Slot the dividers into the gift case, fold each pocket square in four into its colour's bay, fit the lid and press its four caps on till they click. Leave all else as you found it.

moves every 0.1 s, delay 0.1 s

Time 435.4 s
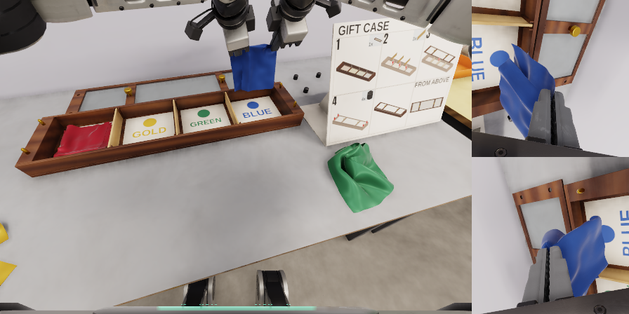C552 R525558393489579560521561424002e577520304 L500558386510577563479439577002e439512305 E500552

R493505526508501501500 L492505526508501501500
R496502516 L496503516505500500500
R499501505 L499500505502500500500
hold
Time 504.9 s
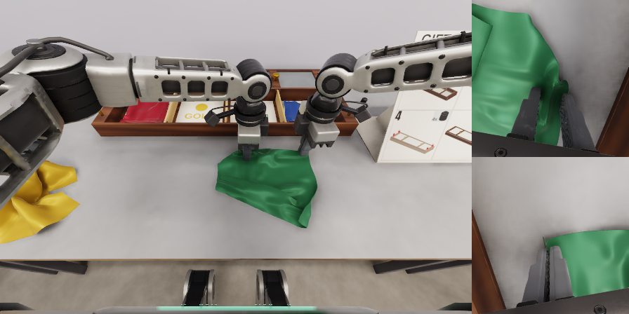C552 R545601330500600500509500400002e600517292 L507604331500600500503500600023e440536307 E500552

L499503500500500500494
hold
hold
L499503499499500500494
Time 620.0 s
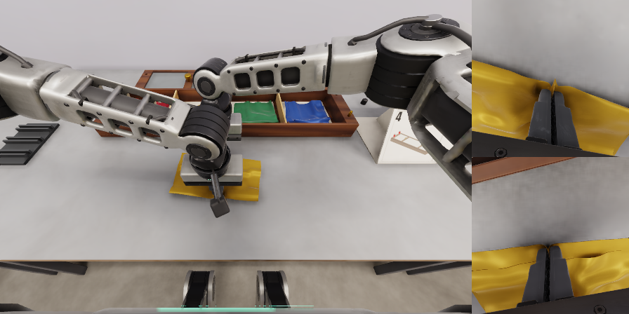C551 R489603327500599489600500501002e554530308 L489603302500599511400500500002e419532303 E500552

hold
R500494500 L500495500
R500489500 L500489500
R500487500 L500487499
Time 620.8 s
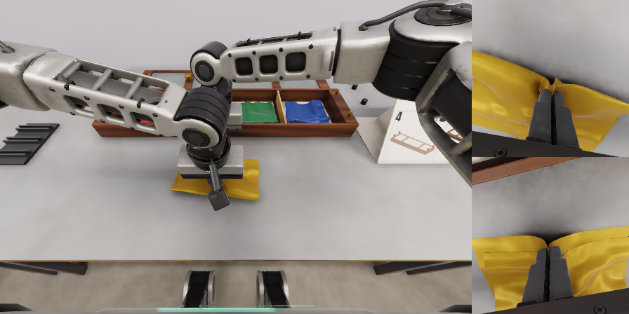C551 R489595327500599490600500501002e555526308 L489595302500599511400500500002e418528303 E500552

R500478500 L499478500
R499476500e499486499 L499476500
R499476501e499484498 L500476500
R499475501 L500475501
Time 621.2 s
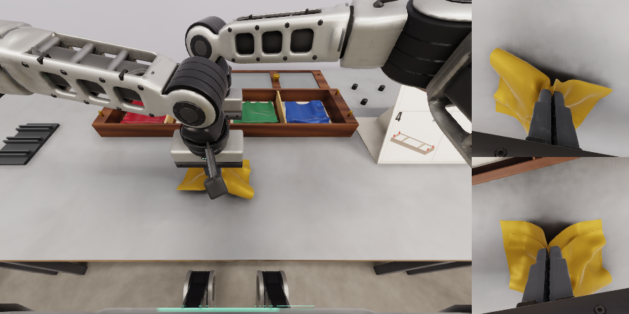C551 R489585327500599490600500501002e556520307 L489585302500599511400500500002e417523302 E500552

R499475500 L499475501e498484497
R500476500500501500500 L499476500
R500476501 L499477500
R500478501500502500500 L498478501500502500500
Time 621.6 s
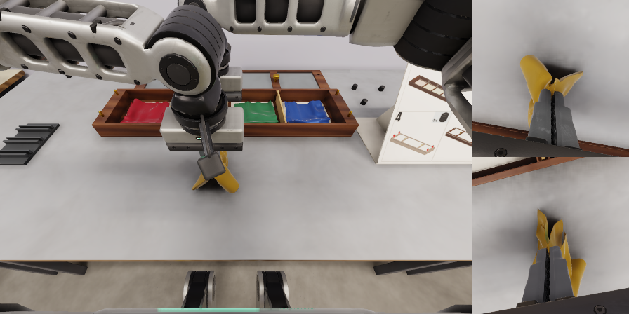C551 R488574327500599490600500500002e556515306 L488574302500599511400500500002e416516300 E500552

R500479501500503500500 L497479502500503500500
R500481502500505500500 L496480502500505500500
R501483503500507500500 L495483503499507500500
R501485503500509500500 L493485504500509500500
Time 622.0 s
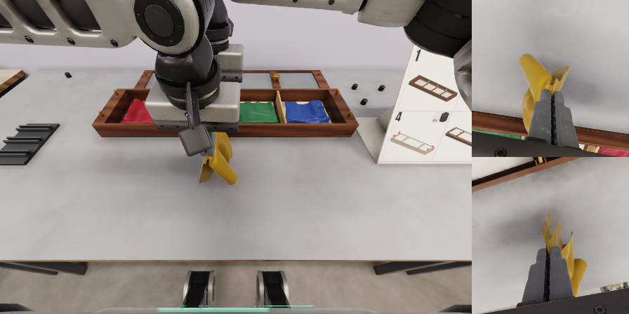C551 R489565328499599490600500492002e556511305 L487565303501599510400500508002e414513299 E500552

R501486503500511500500 L492486504500510500500
R501486503500511500500 L492486504500511500500
R501487503500511500500e499489497 L492487505500511500500
R501487502500511500500 L492487505500511501500
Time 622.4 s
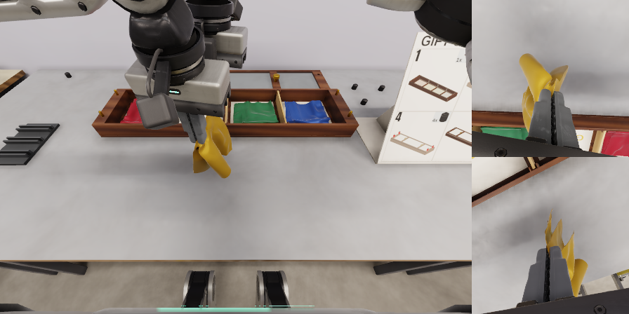C551 R489559329497599490597500476002e556508304 L483559305503599510403500524002e410512296 E500552

R501488502500510500500 L493488504500511501500
R501493502500507500500 L496492503500507500500
hold
R500500500
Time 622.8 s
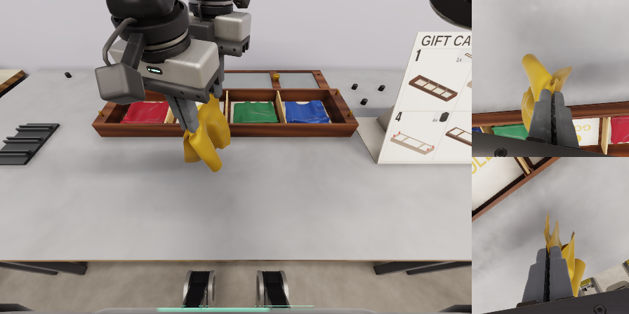C551 R489556330496599490594500466002e556506304 L481555307503599510406500534002e408512295 E500552

hold
hold
R500499505501507500500 L494501507501507500500
R500498509502514500500 L488500514503514500500
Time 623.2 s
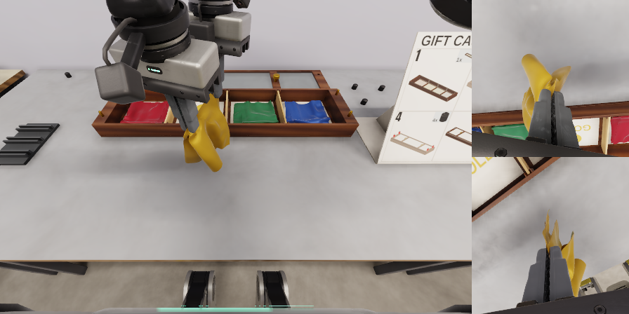C551 R489555330496600491593501462002e556506304 L480556308504599510407499538002e407512295 E500552

R499497510503517500500 L486500518503517500500
R499497510503517500500 L487500518503517501500
R499498510503517501500 L487499518503517501500e489503493
R499498510503517501500 L487499518503517501500
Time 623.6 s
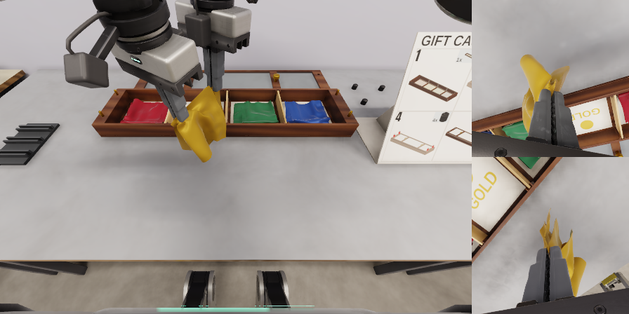C551 R489554335494600497580503440002e556504303 L474555315506599513420497560002e402515292 E500552

R499498509504517501500e501492497 L487499518503517501500
R498498508504517501500 L487499519504517502500
R497498508503517502500 L488499519504517502500
R497498509503516502500 L489499520503516502500
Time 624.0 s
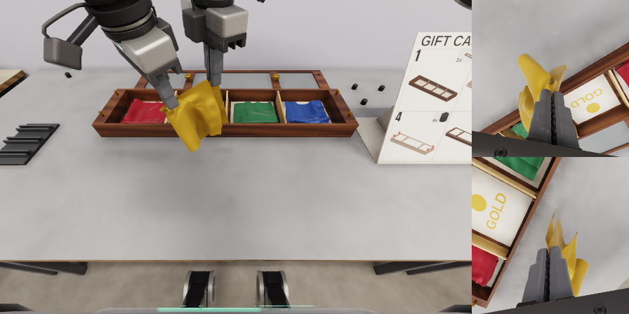C551 R488553339492600504561508421002e556502302 L469555324508598517439492579002e398517290 E500552

R497498510504515502500 L490499522504516502500
R497498511505515502500 L490499523505515502500
R497499514506514502500 L491499524506514502500
R497500516507513502500 L492500526507513503500
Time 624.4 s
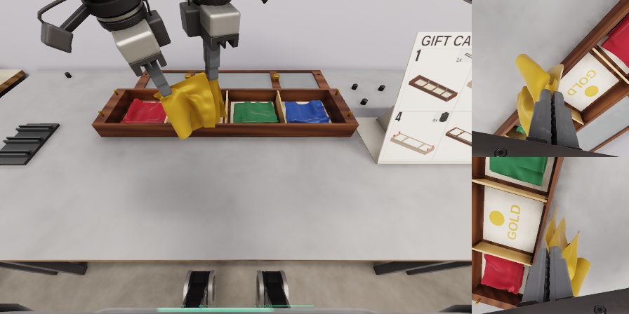C551 R487553344490599513541516410002e555501302 L464555334510597521459484590002e397519289 E500552

R497500517508512503500e496495498 L492500527508512503500
R496500518509512503500 L493500528509512503500
R496500520509511503500 L493499529510511503500
R496500520509510504500 L494499530510511504500e501499501
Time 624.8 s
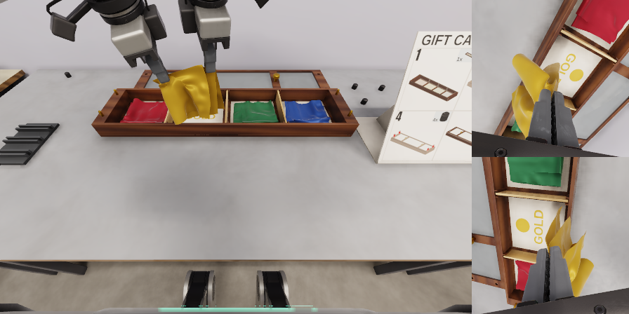C551 R485552352490596528523529407002e553500301 L461554346510594532476471593002e397520290 E500552

R496501520509510504500 L495500530509511504500
R496501520509510504500 L495499529509510504500
R496503522509509504500 L495500529509508504500
R497503523509507503500 L496500529509507503500
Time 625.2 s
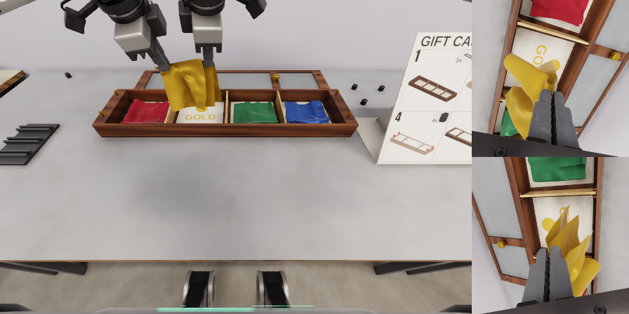C551 R483554361489590542508543410002e551500302 L459555359510590543492458590002e399521291 E500552

R498503524508505502500 L497501529509505502500
R498503525508504502500e491505501 L498502529509503502500
R500504527508502502500e491506502 L499504528508502501500
R500505528508501501500 L500504528508501501500
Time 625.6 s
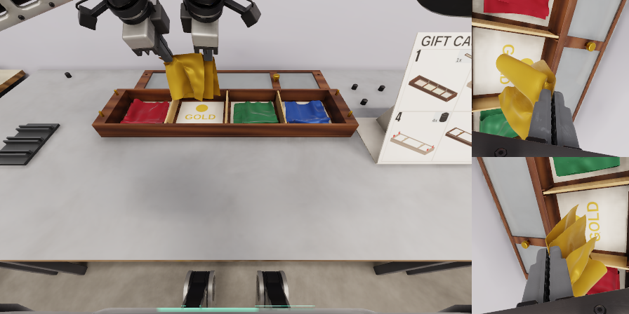C551 R482555372489584553501553415002e547503302 L458555372510584553499447585002e402523293 E500552

R500505529508500500500 L499504529508500500500
R500505529508500500500 L500505529508500500500e509502506
R500505528508500500500 L500505528508500500500
R501505526507500500500 L500503526507500500500
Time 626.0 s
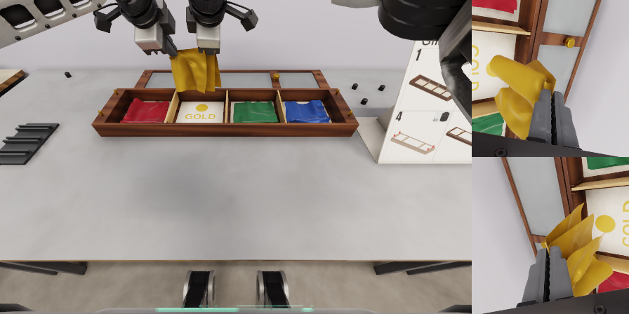C551 R482557385489577562501563422002e542509303 L458557385510577562500437578002e406524296 E500552

R501502516 L499503516504500500500
R500501505502500500500 L500501505502500500500
R500499500 L500499500
hold
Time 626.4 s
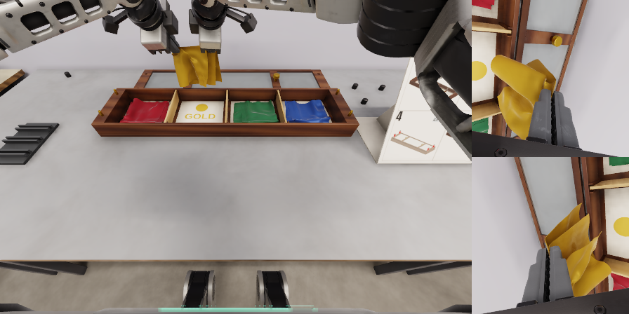C551 R482557389489575565500566425002e541511304 L458558389510575565500434575002e407525297 E500552

hold
hold
hold
hold
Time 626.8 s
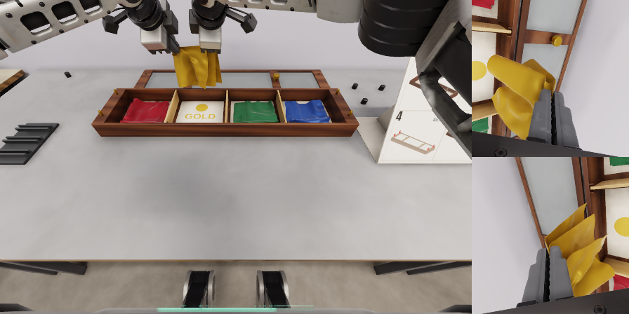C551 R482557389489575565500566425002e541511304 L458558389510575565500434575002e407525297 E500552

hold
hold
hold
hold
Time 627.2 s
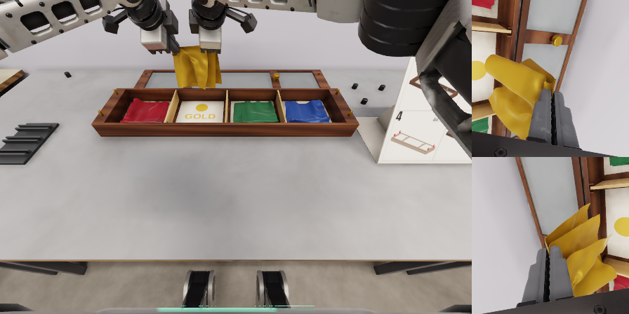C551 R482557389489575565500566425002e541511304 L458558389510575565500434575002e407525297 E500552

hold
hold
R503507498498500500500 L503507498498500500500
R505515496496500500500 L505515495496500500500
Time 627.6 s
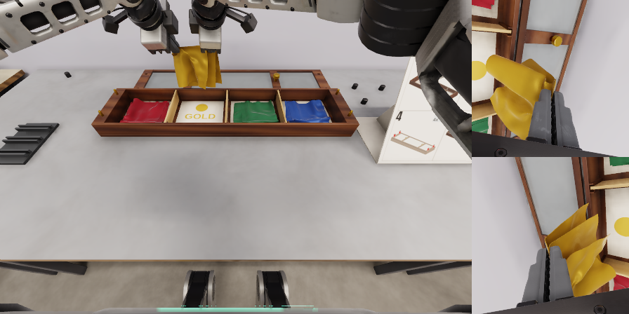C551 R483558389489576565500565424002e541512304 L458559389510576565499435576002e408526298 E500552

R505521497496500500500e502504502 L505520497496500500500
R503521500497500500500e499507502 L503521499
R501517503 L502517503499500500500
R501514506 L501514506
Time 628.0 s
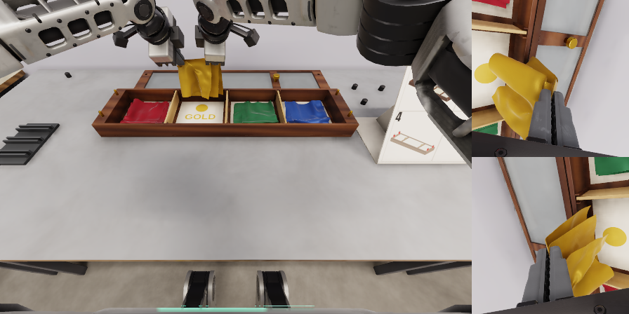C551 R484567389489578561500561421002e541515305 L460568388510578561500438579002e409529298 E500552

R501511508 L501511508
R501511507 L500511507
R500512503 L500512503
R500513498 L500513498
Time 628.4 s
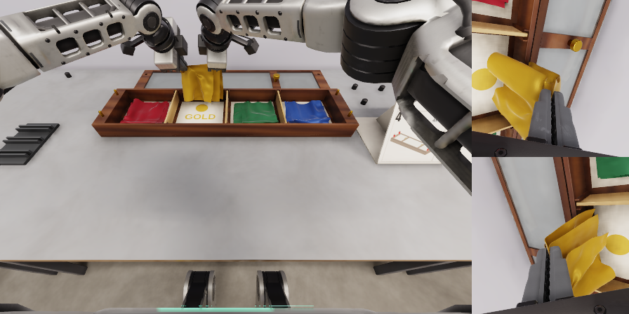C551 R484573391489578561500561421002e539520305 L460573391510578561500439579002e411531299 E500552

R498510493499500500500 L498510493499500500500
R498505490 L497505490498500500500
R497502489498500500500 L497502489498500500500
R497502489497501500500 L496502488498500500500
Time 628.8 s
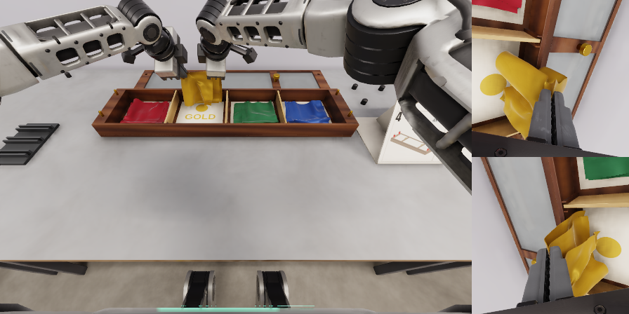C551 R483576388489579560500560420002e541520306 L459576387510580560499440580002e408533298 E500552

R496505486497500500500 L495504486497500500500
R495506483497500500500 L495506484496500500500
R495506482496500500500 L496507482496500500500
R495507482496500499500e502494498 L495507482496500500500
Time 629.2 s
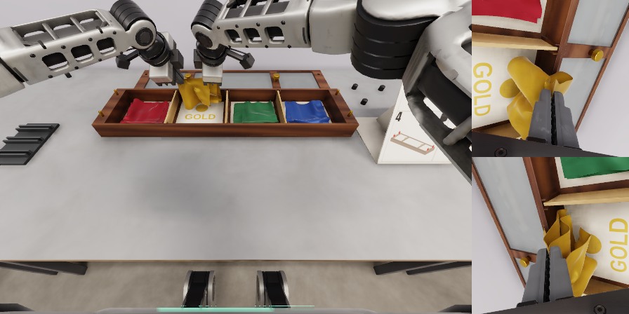C551 R481578380489582556500556417002e543518306 L457578380510582556499444583002e404533295 E500552

R496509483496500500500e502495499 L496509482496500500500
R497511483496500500500 L497512483496500500500
R498513483495500500500 L498513483495500500500
R498514483495500500500 L498513483495500500500
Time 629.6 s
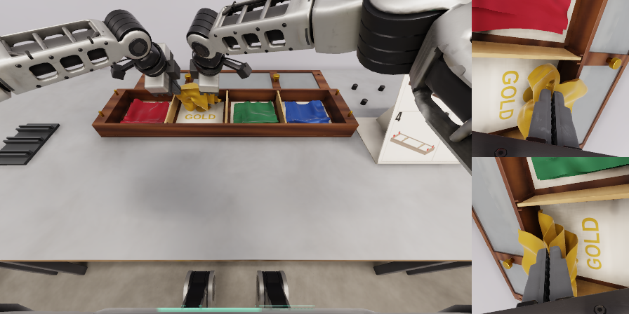C551 R480583373489586550501551414002e544517306 L456583372510586550499449586002e400535293 E500552

R499514485495500500500 L499514485495500500500
R500515487495500500500 L499516487495500500500
R500516488495500500500 L499516488495500500500e498502498
R500516488496500500500 L500516488496500500500e498502498
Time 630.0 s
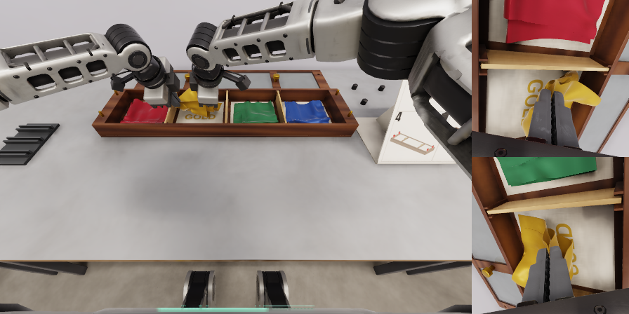C551 R480590367489589544500544410002e545520306 L455590366510589544499456590002e399537291 E500552

R500515489496500500500 L501515489496500500500e499504499
R501516491496500500500 L501516491496500500500e500504500
R501515492496500500500 L501515492496500500500e500503500
R502514492497500500500 L501513492497501500500e501506500
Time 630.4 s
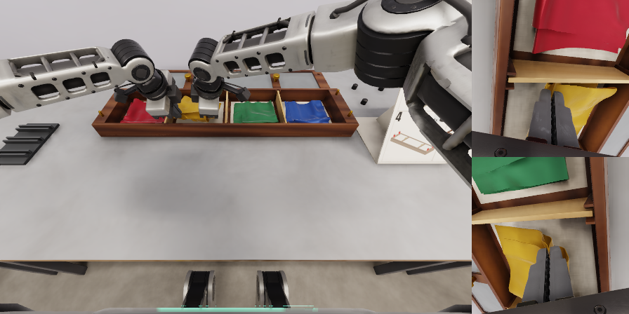C551 R480596362489592539500539408002e545522307 L456596362510592539499461592002e398537291 E500552

R501509493496500500500 L501509493496501500500e502504501
R501504495495500500500 L501504495495500500500
R500502496494500500500 L501501496494500500500
R501500497494500500500 L500500497494500500500
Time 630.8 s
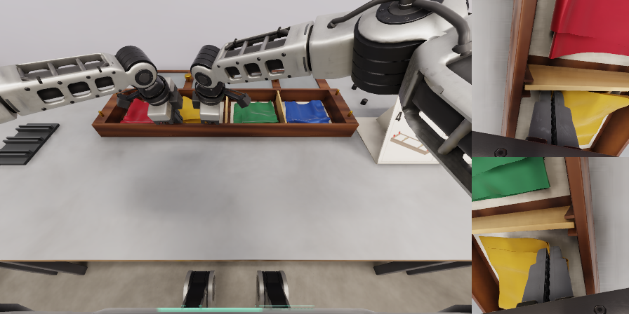C551 R480599360489594532500532405002e545524307 L456599360511594532500468595002e399539291 E500552

R500500497 L500500498
hold
hold
hold
R500501500499500499515 L500500500499500500515
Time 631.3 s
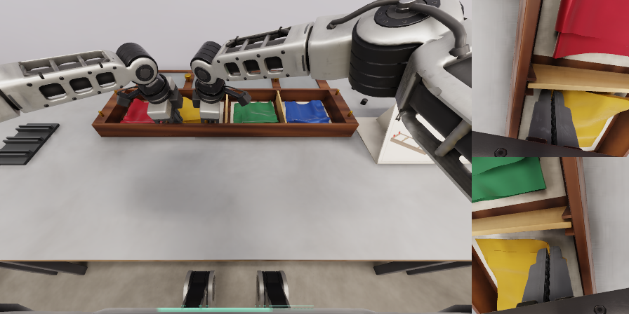C551 R480599359489595529500529404002e545525307 L456599359511595529500471596002e400538292 E500552

hold
R500501500498500500500 L500500501499500500500
L500500501498500500500
R500500501499500500500
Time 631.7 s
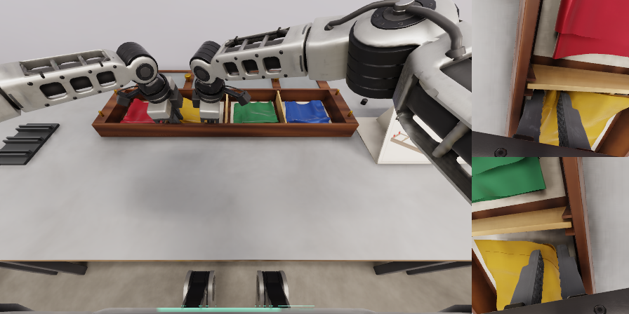C551 R481599359490596527501527404017e544526307 L456599359511596528499472596017e401538293 E500552

R500498500499500500500 L500498500499500500500
R500491498 L500491498
R500483497e503486499 L500483497
R500479496 L500480495
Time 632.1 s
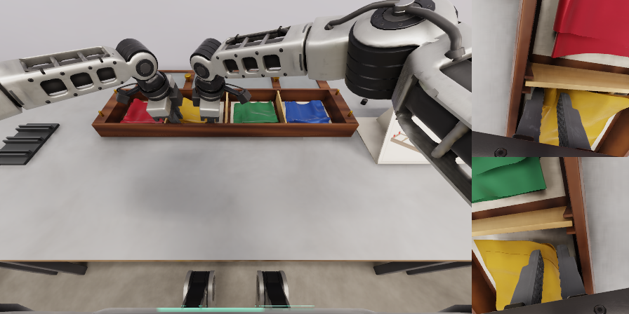C551 R480596359490596526501526404017e545523307 L456596359511596526499474596017e400537292 E500552

R500478496 L500480495
R500477495498500500500 L500476496499500500500
R500476495 L500475496498500501500
R500484497499500500500 L500484497
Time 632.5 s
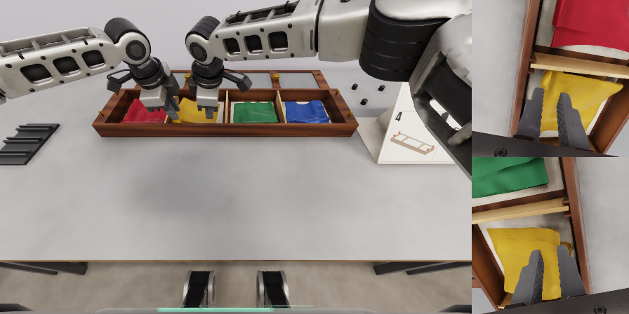C551 R481586357490596525501525403017e547517306 L456586357511596525499474597017e399533292 E500552

R500495499 L500495499499500500500
hold
hold
R500500500 B501500500
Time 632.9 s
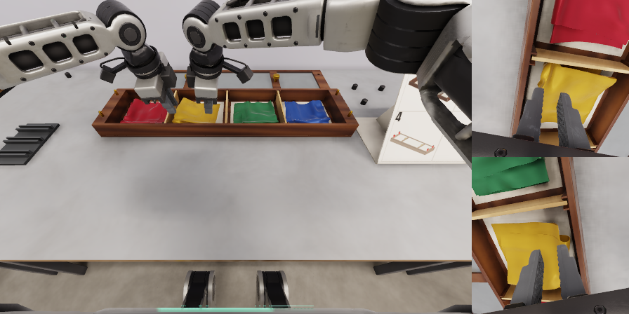C551 R481584356490596524500524403017e547517306 L456583356510596524499476597017e399532292 E500552

B510500500
B524500500
B535500500
B535500500
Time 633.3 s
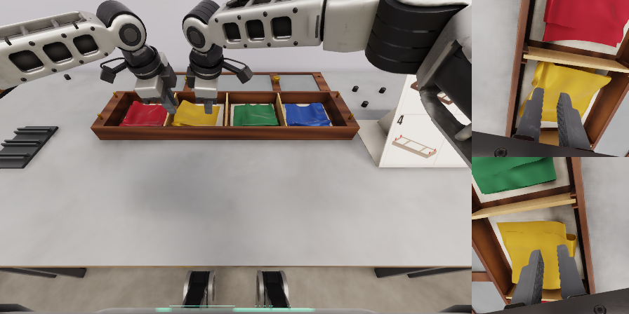C551 R480584357490596524500525403017e547517309 L456583356510596524499476597017e399532294 E500552

B525500500
hold
hold
hold
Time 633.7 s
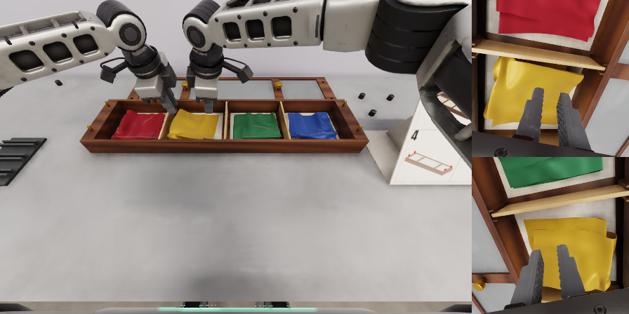C552 R481584356490597524500524403017e547517306 L456584356510597524499476597017e399532292 E500552

hold
hold
hold
R510497501503495497503 L498497501503505503503
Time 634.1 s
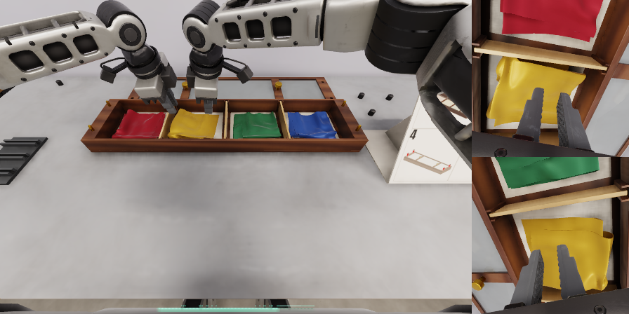C551 R480584356490596524501524403017e547517306 L456584356510596524499476597017e399532292 E500552

R520495502505489495506 L497495502505511505506
R524494502506487494500 L497494502506513506500
R524495502506487493504 L497495502506513507504
R523494503506487493500 L497495502506513506500
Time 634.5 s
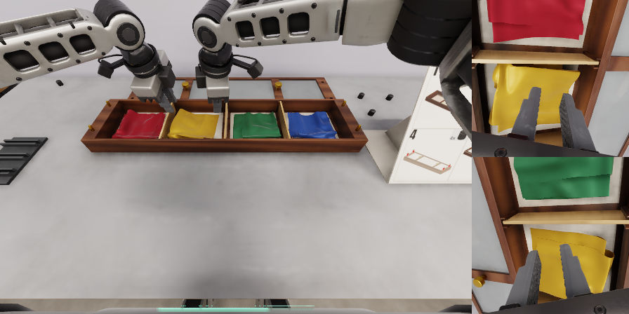C551 R489582357493595530518531407028e555513306 L455582357507595530516469594027e398531291 E500552

R523494502506488494503 L496494503506512506503
R523494502506488494500e519489496 L496494502506512507500
R524494502505487493503e519489495 L497494502506513506503
R523493503505487493500e519490494 L497494502506513506500
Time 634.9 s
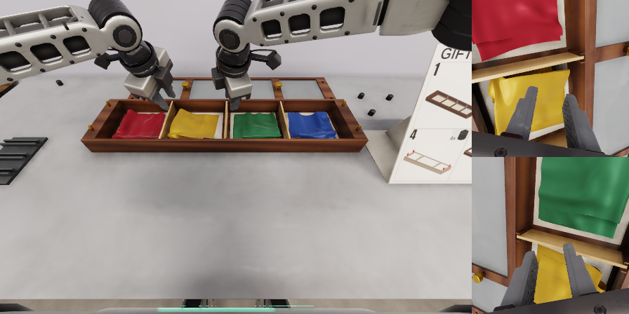C551 R499579358495592538538537415033e564509304 L453579358504593538537464585033e396530290 E500552

R523494503506488494503 L497494502506512506504
R523494503506488494500 L497494503506512506500
R522495503506488494504 L497494503506513506503
R521495504506487494500 L497496504506513507500
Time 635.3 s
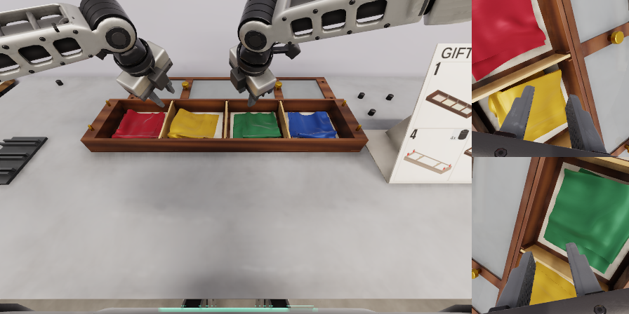C551 R509576360496589545557539428041e573506301 L452576359504589545556461573040e394529288 E500552

R520497505506487493500 L497497505505512507500
R519499507505488492500 L498499507505512508500
R517500509505489490500 L499501509506512509503
R516502510506489490500e503496498 L499502511506511510500
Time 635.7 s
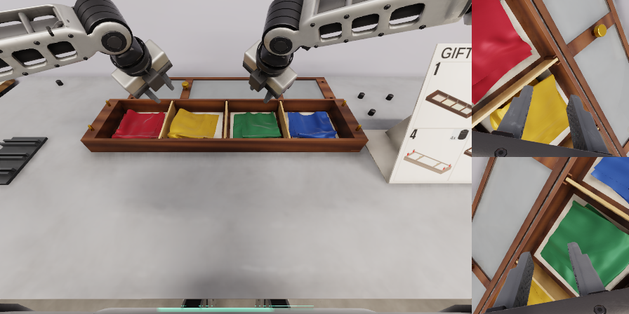C551 R518575362496585552574537444040e579505299 L451575362503585552573463557043e394528287 E500552

R515503511506489490504 L499503511506511510500
R514503512506489490500 L499504512506511510500
R514504513506489490500 L498504513506511510503
R514504513506489490500 L499504513506511510500
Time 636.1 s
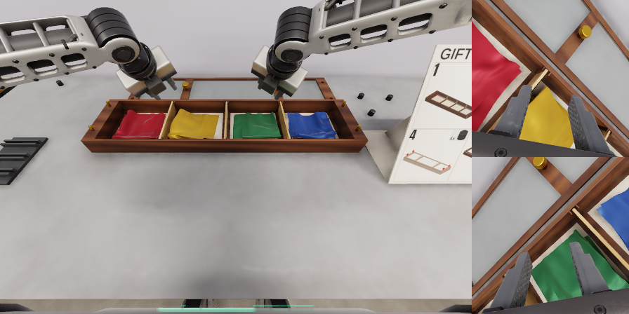C551 R524577367500581559587529461044e581505299 L450577367499581559587471540046e395529289 E500552

R514504512506489490503e506506500 L500504512506511510500
R513504512506489490500e506507500 L500503512506511510500
R513504512506489490500e508510500 L499503512506511510500
R513503513506489490500e512513499 L499503512506511510500
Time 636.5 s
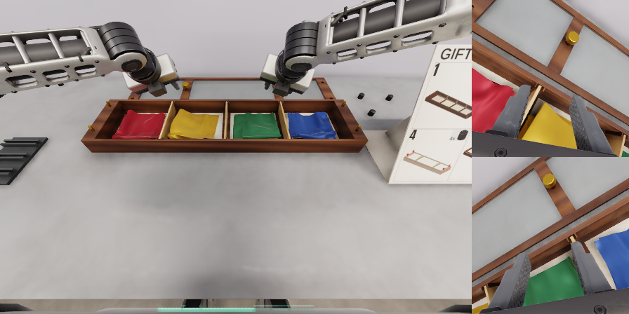C551 R530578373501575566596517479047e584508298 L450578373498575566596483522046e396530290 E500552

R513504512506489490503e512514499 L500504512506511510504
R514504512506489490500e509510499 L500504513506511510500
R512503511506490490500e509509498 L499504512505511509500
R507501507504494494500e506507499 L500502507503507506500
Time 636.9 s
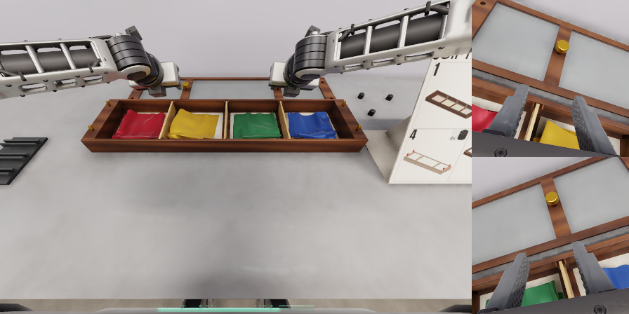C551 R536580378500568573600503497050e588513298 L450580378499568573600497504050e397530291 E500552

R502501502
R501500500500500500500
hold
R500500500
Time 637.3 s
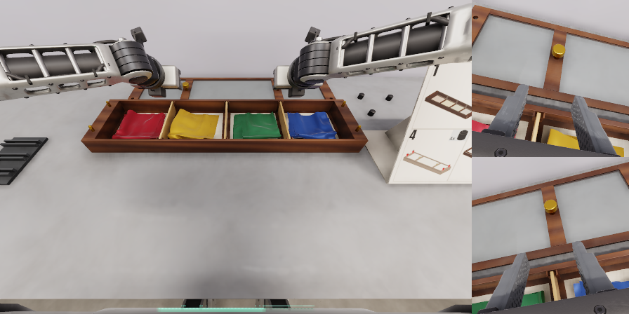C551 R537581379500567574600500500050e589514298 L450581379499567574600500500050e398530291 E500552

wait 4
L499500499
hold
hold
hold
R501505511 L501505511
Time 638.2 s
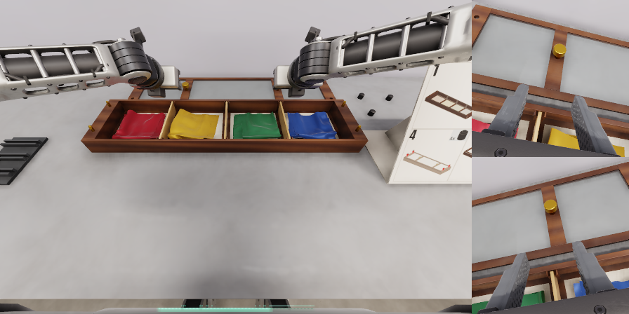C551 R537581379500567574600500500050e589514298 L449581379499567574600500500050e397531290 E500552

R502510522500500500497 L502510522500500500497
R502513526 L503513526
R502512525 L502512525
R502511524 L502511524e519504512
